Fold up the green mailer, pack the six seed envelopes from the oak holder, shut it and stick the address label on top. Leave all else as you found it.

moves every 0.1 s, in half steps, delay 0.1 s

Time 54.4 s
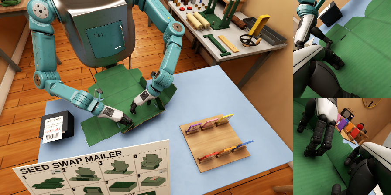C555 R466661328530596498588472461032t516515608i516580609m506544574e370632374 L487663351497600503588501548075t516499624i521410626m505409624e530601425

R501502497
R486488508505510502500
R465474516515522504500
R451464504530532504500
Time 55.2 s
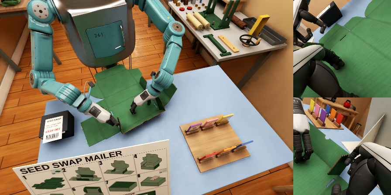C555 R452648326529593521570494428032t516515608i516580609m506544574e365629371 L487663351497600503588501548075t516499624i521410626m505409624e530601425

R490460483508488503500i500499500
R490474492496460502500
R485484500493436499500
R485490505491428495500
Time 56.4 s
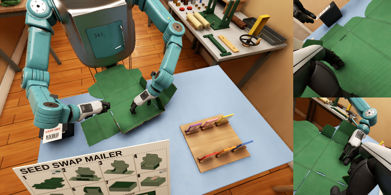C555 R439641332497597524587491548036t516512611i516582613m506544574e375613356 L487663351497600503588501548075t516499624i521410626m505409624e530601425

R479526527497474499500e479504503
R474542540498486501500e455518516
R465560555e440534531
R460574568
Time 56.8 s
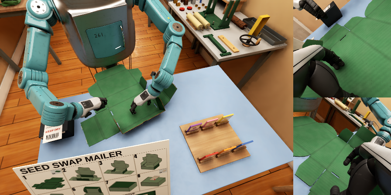C555 R433649341495598521581492559036t516512611i516582613m506544574e367616360 L487663351497600503588501548075t516499624i521410626m505409624e531601425

R459576569
R472550545
R489520516
hold
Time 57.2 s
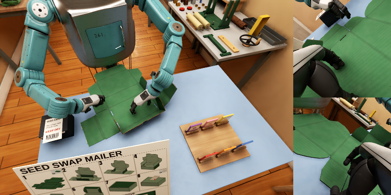C555 R427659351495598521581492558036t516512611i516582613m506544574e358622367 L487663351497600503588501548075t516499624i521410626m505409624e531601425

hold
R504520500
R506536499
R504538500
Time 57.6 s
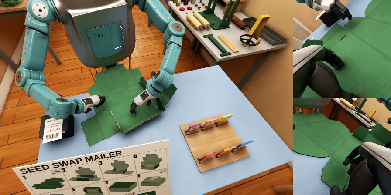C555 R428663352495597522581492558036t516512611i516582613m506544574e358623368 L487663351497600503588501548075t516499624i521410626m505409624e531601425

R504526498
R507516501
R513508505
R517506508t499500501
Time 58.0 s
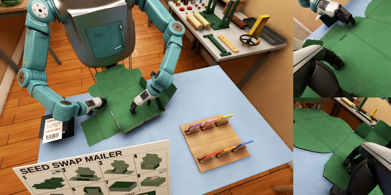C555 R429666352494598521581492558036t516512611i516582613m506544574e359624368 L487663351497600503588501548075t516499624i521410626m505409624e531601425

R517506508t498500501
R511506506
R508506503t497501501
R506502504500500500500
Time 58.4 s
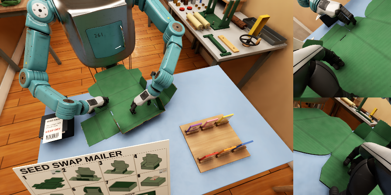C555 R430665353494598521581493558038t517510612i516582613m506544574e360624368 L487663351497600503588501548075t516499624i521410626m505409624e531601425

R506494504499500503500t497503500
R508484503497500508500t497504500
R512474503492500512500t498505499
R519468509489500516500
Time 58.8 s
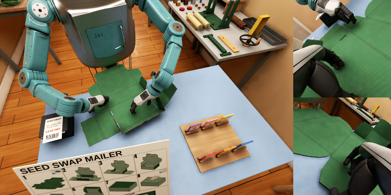C555 R431662354488598517581500558039t515509613i516582613m506544574e361623367 L487663351497600503588501548075t516499624i521410626m505409624e531601425

R525464513488500516500t498506498
R534464518488498516500
R540466521491498513500t497507497
R548474524493498510500t497508497
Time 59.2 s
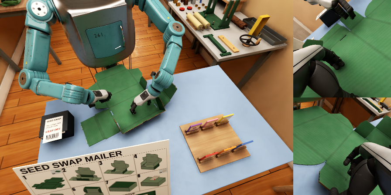C555 R435654356476597508580515557039t516509613i516582613m506544574e367621363 L487663351497600503588501548075t516499624i521410626m505409624e531601425

R552482527496500506500t497508496
R553494531
R553504529504498498500t496507497
R547512527511498491500t496504499
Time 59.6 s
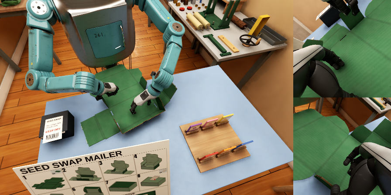C555 R445650362473596505580519557031t516516609i516582613m506544574e377620362 L487663351497600503588501548075t516499624i521410626m505409624e530601425

R543514522515500480500t496501501
R537518519522500470500t497499502
R533520516525500467500t498497502
R527524512527500464500t499496502
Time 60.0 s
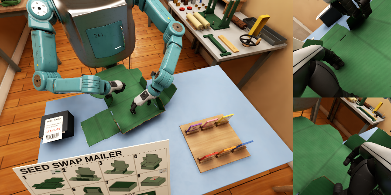C555 R454653368491598518581497559030t513518609i516582613m506544574e378625366 L487663351497600503588501548075t516499624i521410626m505409624e531601425

R524530509526500464500t500494502
R519534507516500477500t501494502
R514534507507500490500
R510524502t501497502
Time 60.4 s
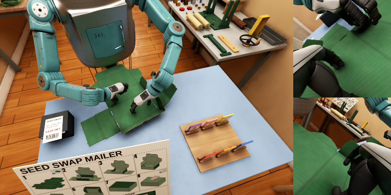C555 R459659370507595530578476557036t513512612i516582613m506544574e377631371 L487663351497600503588501548075t516499624i521410626m505409624e531601425

R504516500t502498501
hold
Rt502499500
hold
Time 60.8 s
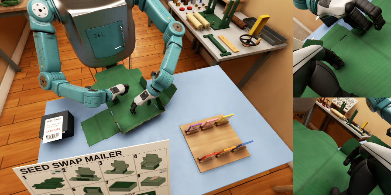C555 R459660371507595530578476557037t515510613i516582613m506544574e377631372 L487663351497600503588501548075t516499624i521410626m505409624e531601425

hold
Rt501500499
R500498496499500503500t500501499
R492478493493500510500
R483456486487500519500
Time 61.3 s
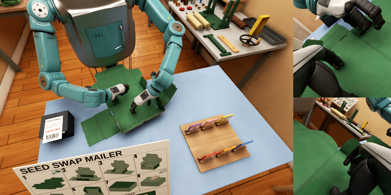C555 R458658370505596528579479558037t516511612i516582613m506544574e377630371 L487663351497600503588501548075t516499624i521410626m505409624e531601425

R468456477476500535500t500501500
R456468471468500547500
R447482465472502541500
R437492458483500525500
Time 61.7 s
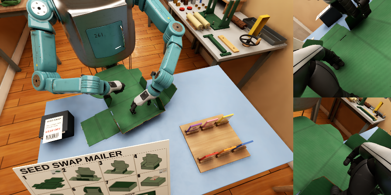C555 R448651364478597509581513558036t516512612i516582613m506544574e377622363 L487663351497600503588501548075t516499624i521410626m505409624e531601425

R430490446494498507500
R429482429501494493500
R438484411503490481500
R450494398502486475500
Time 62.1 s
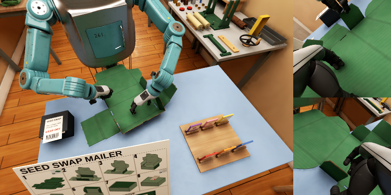C555 R434648350481598506579512561035t516512612i516582613m506544574e366617360 L487663351497600503588501548075t516499624i521410626m505409624e531601425

R458498392501484473500
R461500393501484473500
R463506398500484476500
R465522408499486478500
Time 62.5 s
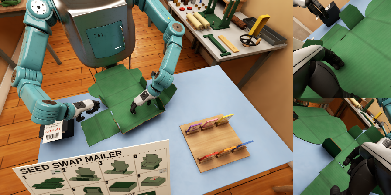C555 R425648328500600506572496569035t516512612i516582613m506544574e366612357 L487663351497600503588501548075t516499624i521410626m505409624e531601425

R474554437499490487500
R483582466499496494500
R494578487
R500556496
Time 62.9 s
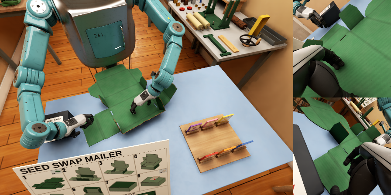C555 R421661319507600507568490572035t516512612i516582613m506544574e371612356 L487663351497600503588501548075t516499624i521410626m505409624e531601425

R504536498
R504526500
R510516502
R513508505
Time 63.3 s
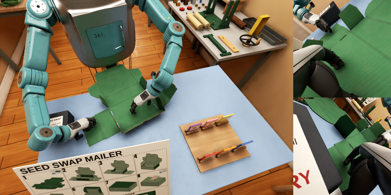C555 R422666319507600506569491572035t516512611i516582613m506544574e372613357 L487663351497600503588501548075t516499624i521410626m505409624e531601425

R517506508
R517506508t499499501
R513506505
hold
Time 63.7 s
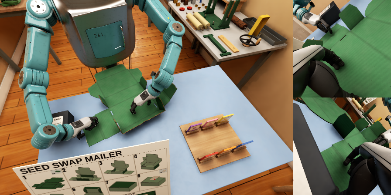C555 R424665321506600505569492572037t517510612i516582613m506544574e373614357 L487663351497600503588501548075t516499624i521410626m505409624e531601425

R508500503501498502500t498501500
R506494504497498503500t497502500
R509482505494498507500
R513474505491500509500t497504499
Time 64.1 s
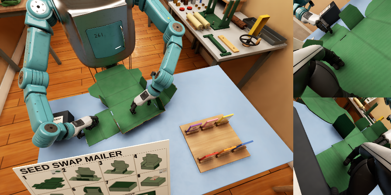C555 R424664321503600503568496573039t516509613i516582613m506544574e371614357 L487663351497600503588501548075t516499624i521410626m505409624e531601425

R519468509488500512500
R524468514486500513500t497505498
R532468517486498513500t497506498
R534472518488498512500
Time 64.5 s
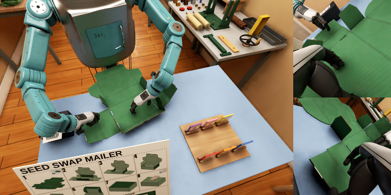C555 R427657323493599492569511572039t516509613i516582613m506544574e370613357 L487663351497600503588501548075t516499624i521410626m505409624e531601425

R538476520493498508500t496507497
R538484520497498503500
R528494514501498502500t496508497
R511504504t496508497
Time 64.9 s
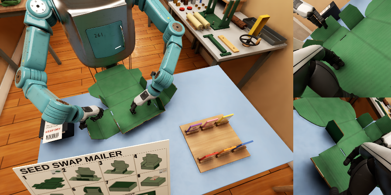C555 R432651325488598487568518571037t516511612i516582613m506544574e372612356 L487663351497600503588501548075t516499624i521410626m505409624e530601425

R469508479508498494500
R435508459513498490500
R447502465509500491500t500500501
Rt502496502
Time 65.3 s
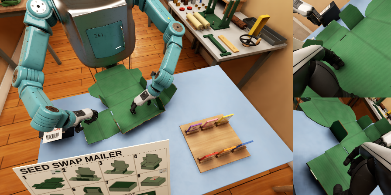C555 R423652320493599492568510572031t512517610i516582613m506544574e368610356 L487663351497600503588501548075t516499624i521410626m505409624e531601425

Rt503495502
R501502497
hold
hold
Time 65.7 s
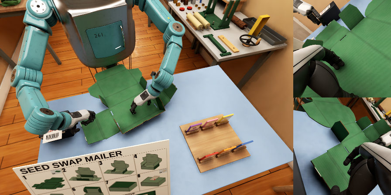C555 R423652320493599492568510572036t515512612i516582613m506544574e367610356 L487663351497600503588501548075t516499624i521410626m505409624e531601425

hold
R500502496
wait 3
Rt500499501i500501502m500500501
Rt501495506i500506507m500501511
Rt501487511i502515511m499509532
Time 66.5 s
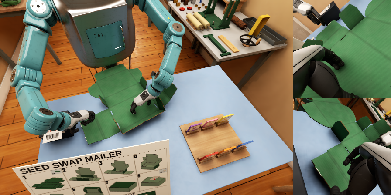C555 R423652320493599492568510572038t515510614i515584616m506543577e367610356 L487663351497600503588501548075t516499624i521410626m505409624e531601425

Rt498481510i504520509m498538547
Rt500482506i506516504m498559538
Rt500489501i504507500m499553518
Rm500529503
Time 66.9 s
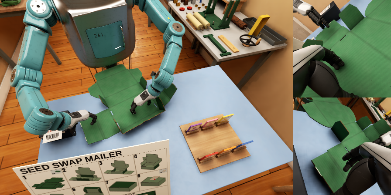C555 R423652320493599492568510572096t515489623i521605624m504596626e367610356 L487663351497600503588501548075t516499624i521410626m505409624e531601425

Rt500498500m500510499
hold
R502502495 L506530504 B499500500
R505502491 L510530498 B496500500
R509502485 L514530492 B493499500
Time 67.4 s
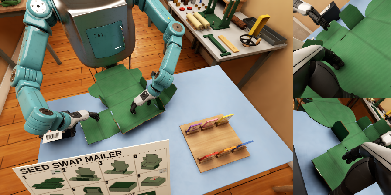C555 R423652320493599492568510572096t515487623i521605624m504606625e368610356 L487663351497600503588501548075t516499624i521410626m505409624e530601425

R512502482 L517530488 B490499500
R513502479 L516530486 B489500500
R511502480 L515530489 B490500500
R509502485 L513530494 B493500500
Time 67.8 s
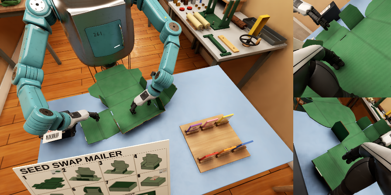C555 R422652320493599492568510572096t515488623i521605624m504606625e370608358 L487663351497600503588501548075t516499624i521410626m505409624e524601426

R507504490 L508530499 B496500500
hold
hold
hold
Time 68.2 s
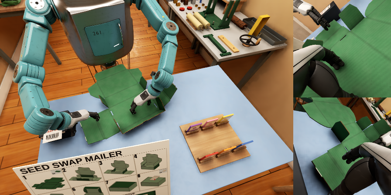C555 R423652320493599492568510572096t515488623i521605624m504606625e371607359 L487663351497600503588501548075t516499624i521410626m505409624e523601426

hold
R516488530511508504500t500503501i500497501m500499500 L503516503502500499500
R531474565519514509500t500509502i500491501m500494500 L505526506
R538466579522516510500t500513502m500488500e494510507 L503528507504500500500
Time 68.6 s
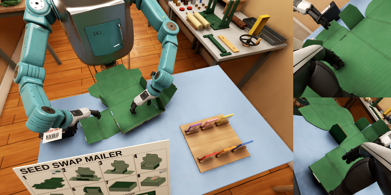C555 R426649327490599499571508569096t515490623i521602625m504604625e370609360 L487663351497600503588501548075t516500624i521410626m505410624e523601427

R536466580524518509500t500508501i500492500m500488500e493504503
R535468578525518511500t500509500i500491500m500488500e495504502
R535470578525518511500i500488500m500488500e496500500
R535474574524518509500i500488500m500488500e496502502 L505528506
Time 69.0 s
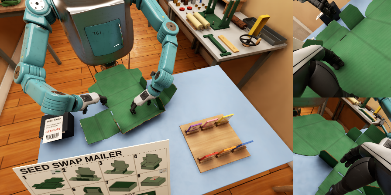C555 R433641345484597516580503561070t516504626i521589625m504588625e369610360 L487663351497600504588501548075t515499624i521409626m504409624e523601426

R529486566523516507500t499502498i500488500m500489500e500510504
R521520543516510506500t499508499i500495500m500495500
R512554521508504503500t500511500i500494500m500495500
R504574505t500512500i500495500m500495500
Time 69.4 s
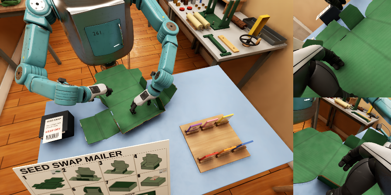C555 R437644356481594528584501554053t515511624i521579625m504579625e369613362 L487663351497600504588501548075t515499624i521409626m504409624e523601426

R502576499502502499500t500512500m500495500
R501550497t500504500i500495500m500495500
Rt500503500
Ri500498500m500499500
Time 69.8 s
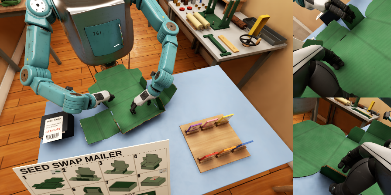C555 R437654356482594529584500554038t515519624i521572625m504572625e369617364 L487663351497600503588501548075t515499624i521409626m504409624e523601426

Rt501508499i500495499m500497499
R501502497t500504500i500495500m500495500
Rt500504500
Rt500503500i500497500m500496500
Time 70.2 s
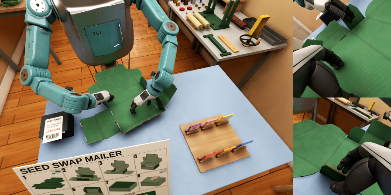C555 R437654356482594529584500554028t515524624i521567625m504568625e369617365 L487663351497600504588501548075t515499624i521409626m504409624e523601426

Rt500504500
Rt500507499i500495499m500497499
Rt499500500i501500500m500499500
Rt500503500i500498500m500498500
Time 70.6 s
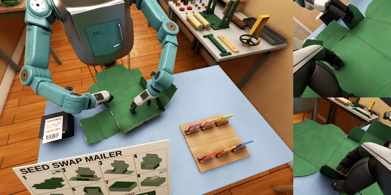C555 R437654356482594529584500554020t515530624i521564625m504565625e369617365 L487663351497600503588501548075t515499624i521409626m504409624e523601426

Rt501509498i500495499m500497499
Rt500503500i500497500m500496500
Rt500502501i500497501m500496501
Rt500501500i500499500m500499500
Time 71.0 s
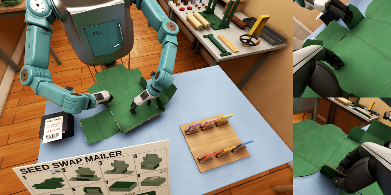C555 R437654356482594529584500554013t516533624i521561625m504561625e369617365 L487663351497600504588501548075t515499624i521409626m504409624e523601426

Rt501513496i500492497m500496498
Rt500501500i500499500m500499500
Rt500505499i500496500m500497500
Rt501509497i499493498m500496499
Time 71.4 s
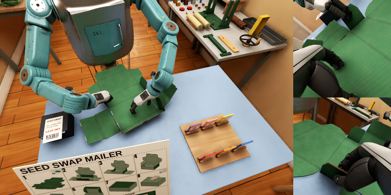C555 R437654356482594529584500554005t516538623i521558625m504559625e369617365 L487663351497600503588501548075t515499624i521409626m504409624e523601426

Rt502520491i499485494m500492497
Rt502518492
hold
Ri499487495m501494498
Rt502517493
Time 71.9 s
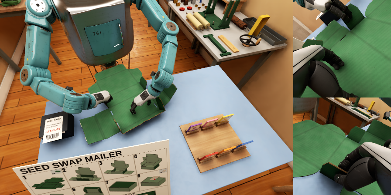C555 R437654356482594529584500554000t516542622i520555624m504556624e369617365 L487663351497600503588501548075t515499624i521409626m504409624e523601426

R504500494i499486494m501493497
R508498490t502518492
R513498485
R518500481
R522500477
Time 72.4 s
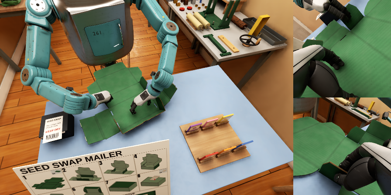C555 R439654355482594530584500554000t516542622i520554624m505555624e372616364 L487663351497600503587501548075t515499624i521409626m504409624e523601426

R523502474
R523504472
R520506471
R519510469t499517493i500486494
